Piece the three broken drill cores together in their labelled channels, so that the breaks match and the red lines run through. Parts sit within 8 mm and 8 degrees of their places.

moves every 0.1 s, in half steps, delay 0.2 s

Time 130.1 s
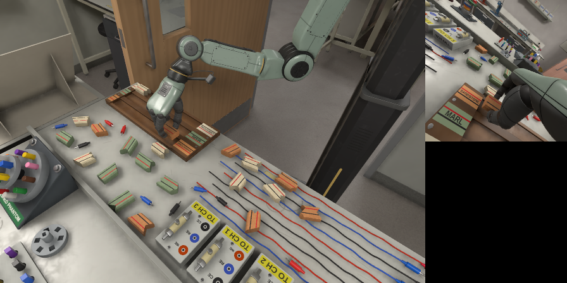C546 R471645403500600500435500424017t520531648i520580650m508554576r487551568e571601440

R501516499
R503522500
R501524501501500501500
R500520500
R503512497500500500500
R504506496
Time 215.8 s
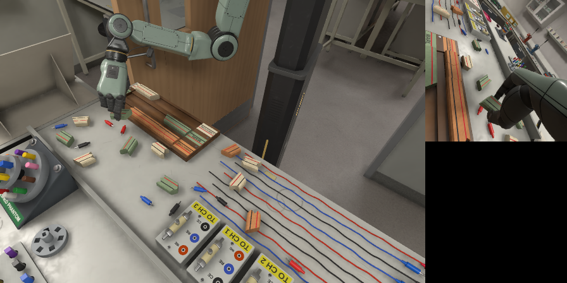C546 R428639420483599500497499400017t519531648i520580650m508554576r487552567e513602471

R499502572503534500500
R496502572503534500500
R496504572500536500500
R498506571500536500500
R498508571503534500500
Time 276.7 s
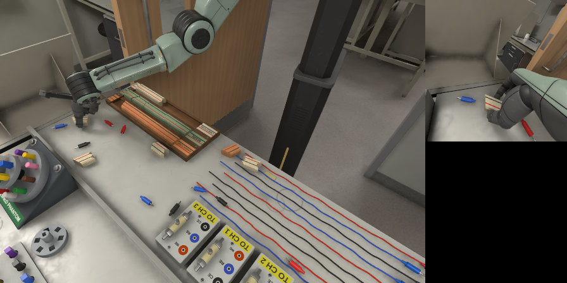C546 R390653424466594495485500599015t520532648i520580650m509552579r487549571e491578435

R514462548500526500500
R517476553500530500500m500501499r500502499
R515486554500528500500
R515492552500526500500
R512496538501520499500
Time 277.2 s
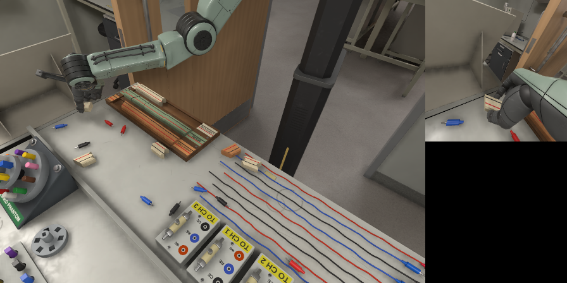C546 R393644434466594501504500600016t520532648i520580650m509553576r487551568e492581439

R507498522501512499500
R503498508500506500500
hold
R500500500
hold
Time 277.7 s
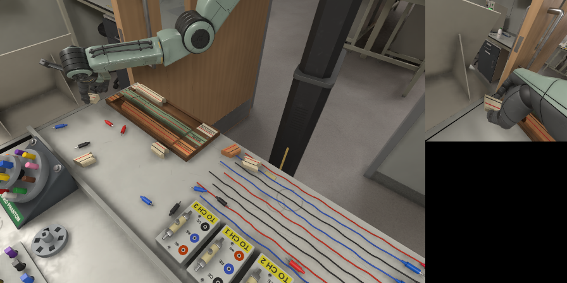C546 R395643443466594506519500598016t520532648i520580650m509554576r487552568e491581442

hold
B496500500
B488500500
B480500500
R506494497501500501500 B472500500
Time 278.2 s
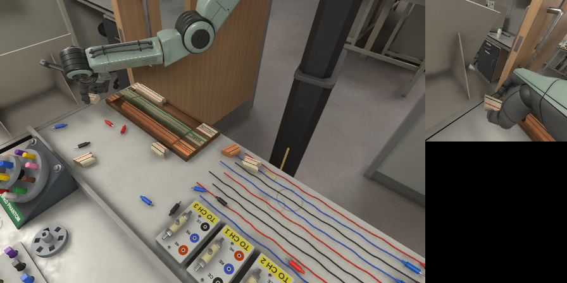C546 R396643443467594506519500598016t520532648i520580650m509554576r487552568e492580441

B465500500
B458500500
B453500499
B448500499
B444500500
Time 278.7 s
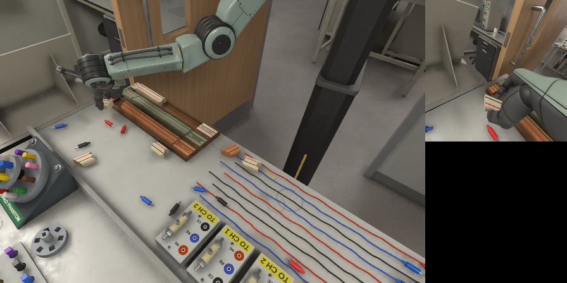C546 R412643434466594507519500598016t520532648i520580650m509554576r487552568e506580433

B440500500
B439500500
B438500499
B439500499
B441500500
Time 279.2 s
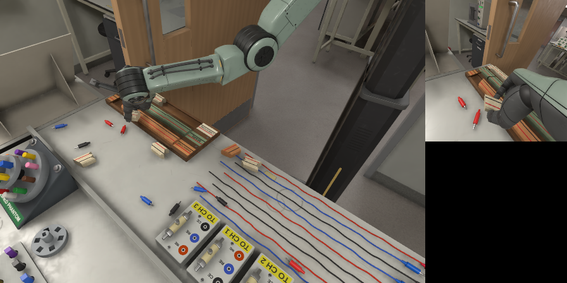C546 R441642418466594507519500598016t520532648i520580650m509554576r487552568e534580418

B443500500
B447500500
B452500500
B458500500
B464500499
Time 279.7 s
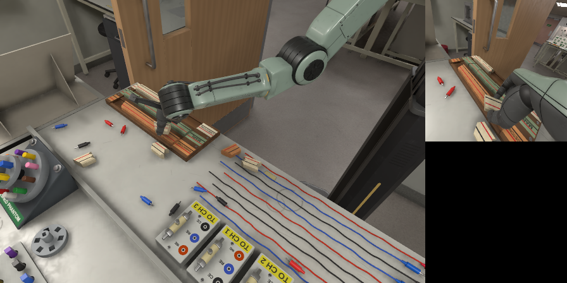C546 R468642403466594507520500598016t520532648i520580650m509554576r487552568e562580403

B471500499
B479500500
R499502501 B487500500
hold
hold
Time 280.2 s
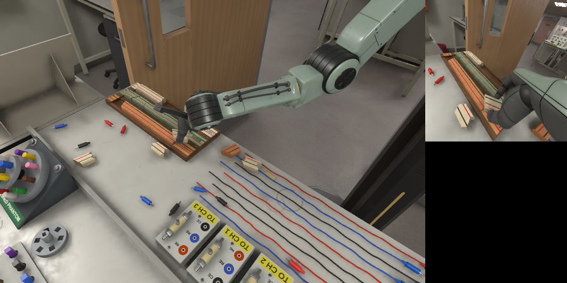C546 R483642395466594507520500598016t520532648i520580650m509554576r487552568e578580394

hold
Rt503516496
hold
hold
R503498508500504500500
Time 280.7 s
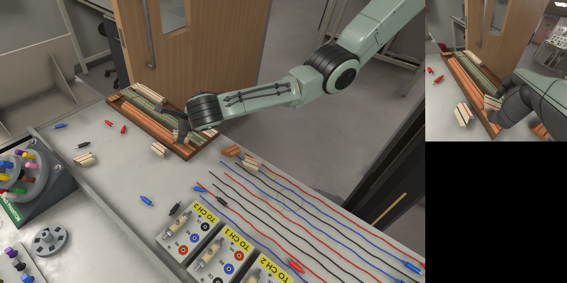C546 R483643396466594507520500598016t520532648i520580650m509554576r487552568e579580393

R504500522500512500500
R509502541500520500500
R515500554500528500500
R520500561500532500500
R519500563500534500500
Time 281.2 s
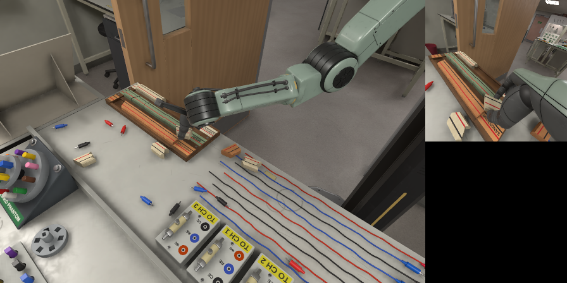C546 R485643402467594511531500595016t521532648i520580650m509554576r487552568e578580395

R516502563500534500500
R514502562500532500500
R514504550500528500500
R512504538500522500500
R508504524501514499500
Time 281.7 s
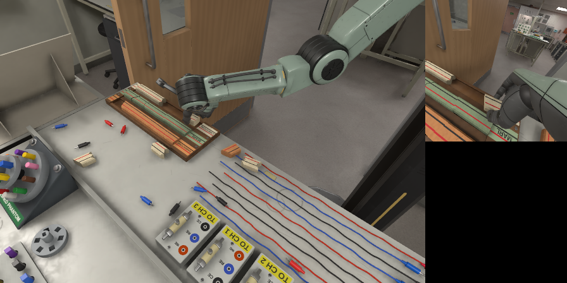C546 R490643419472594520559500581016t521532648i520580650m509554576r487552568e574579401

R503502511
hold
R499500501500500500500
Rt500516496
hold
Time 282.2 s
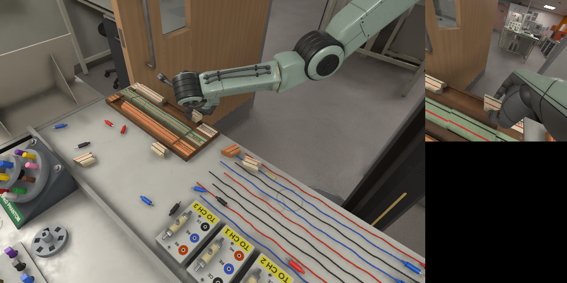C546 R491644424474594523565500576016t521532648i520580650m509554576r487552568e572577403

hold
R501508499499500499500
R503518497497500497500
R501522499
R500524500499500499500
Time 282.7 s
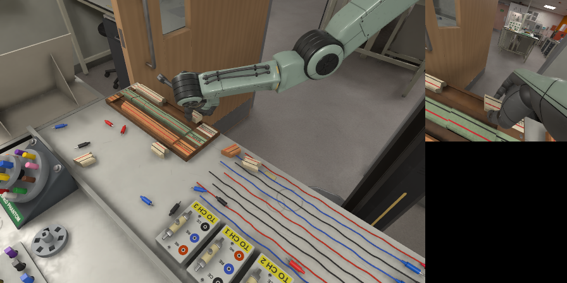C546 R491646424475594522565500576016t520532648i520580650m509554576r487552568e571576403

R501520499
R500512497
R504504496
R506502497t502512497i502488497
R504502498t500504499i500496499
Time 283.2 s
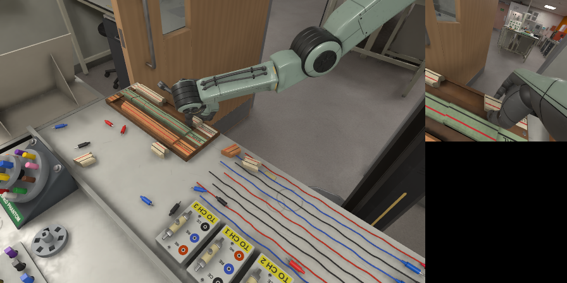C546 R491651423476595521565500576016t520532648i520580650m509554576r487552568e569574403

R503502497t499500500i500501500
R503502497t499500500
Rt499499500i500501500
hold
Rt499497500i500502500
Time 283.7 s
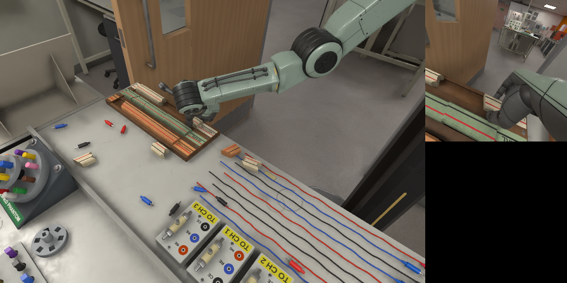C546 R492651423475595521565500576019t521530648i520582650m509554576r487552568e570575403

hold
R499498501t499497500
R499486501
R501470499500498500500t499498500
R510466492499488499500m500499504r500498503
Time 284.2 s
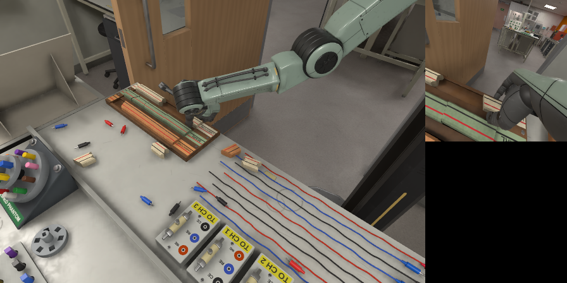C546 R492651423476595521565500576022t520528648i520584650m509554576r487552568e570575403

R521468486497478494500i500501500m500499507r500497507
R529474480495472493500t500499500i499502500m499501508r500497508
R530482476495466493500m499500507r500499507
R531490474498464493500m500500503r500500505
R533492473497464492500i500501500m500500503r500500503
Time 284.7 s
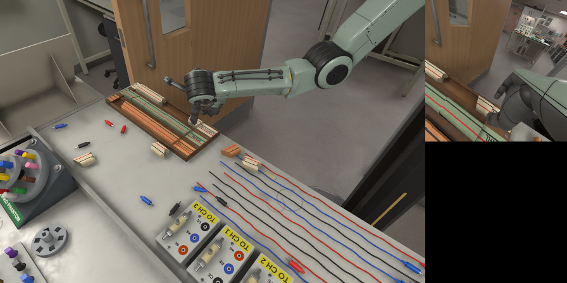C546 R497643419476596514551501586024t519526648i520586650m508553583r487549575e580583403

R531494472497464492500m500500503
R530496473500464492500
R529496475500464492500m500500502r500500501
R530498473498466490500m500500502
R530500473498466490500
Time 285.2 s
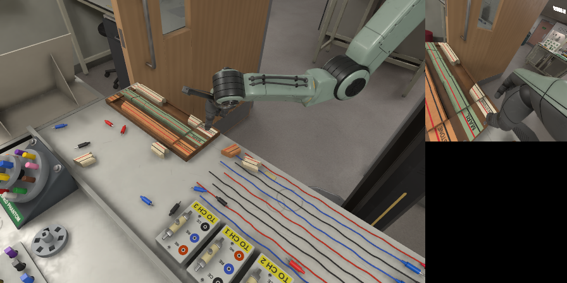C546 R505641411481598504518500598025t519526648i520588650m508553588r487549579e595593404

R530500473500464492500
R530500473500464492500
R531500472500464492500
R531502472502466491500
R530504473502466491500
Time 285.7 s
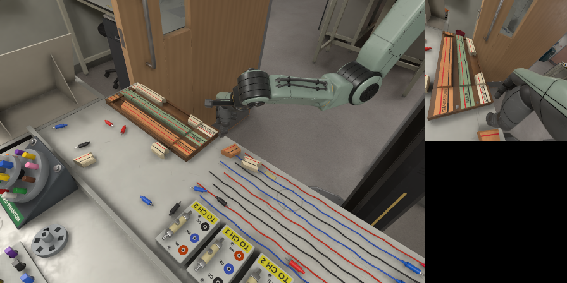C546 R514640403489599498484500599025t519526648i520588650m508552589r487549580e607598406

R528506472502464491500
R529506475502466491500
R524508476503470494500
R520512481503476494500
R512510487501486496500
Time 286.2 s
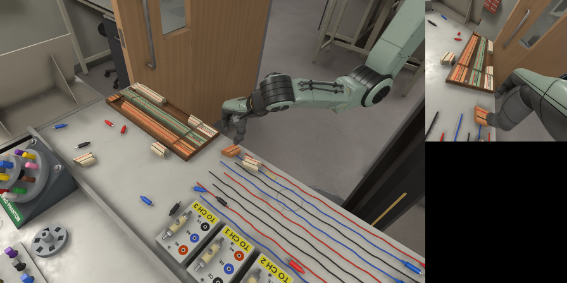C546 R522642395498600499453500588025t519526648i520588650m508552589r487549580e617601408

R505508494501494499500
R501506499500498500500
hold
hold
R499516499
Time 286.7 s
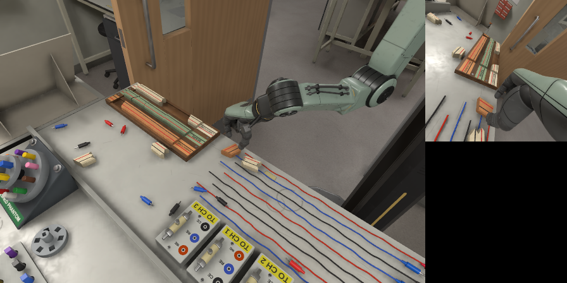C546 R525644393500600500444500583025t519526648i520588650m508552589r487549580e621602409

R496532496
R493540496500498500500
R493538496t500501500i500498500
R497528497t500504500i500495500
R499514499
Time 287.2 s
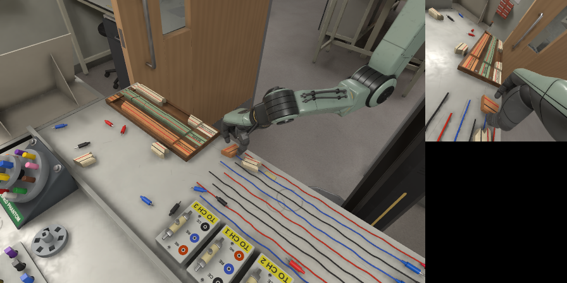C546 R524651392500600500444500583025t519526648i520588650m508552589r487549580e621602409

R499506499t500503500i500495500
Rt500503500i501495500
R500500500i501495500
Rt500501500i500497499
R500498500t501507499i501492498m500500498r500500498
